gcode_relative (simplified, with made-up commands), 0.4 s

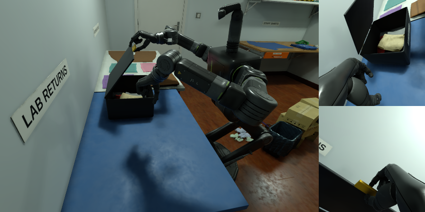R 592 -87 361, 74 0 -67, 67 0 74, 9, tips 15 30 124, 16 63 125, 6 43 74, -10 40 66, -21 39 60. L 542 224 213, 0 0 -100, -64 77 0, 28, tips 15 -17 124, 15 -76 125, 6 -44 74, -10 -40 66, -21 -39 60. Base. Camera 632 852 577, -18 -83 -53, -98 18 5

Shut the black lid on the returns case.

T1 G91 G1 X25.7 Y2.2 Z0.4 A0.0 B-0.2 C0.2 S6.9
T1 M100 (thumb) -0.2 1.4 0.3
T2 G91 G1 X0.0 Y0.0 Z0.0 A0.0 B0.0 C0.0 S28.6
M100 (base) -25.4 0.0 -0.2
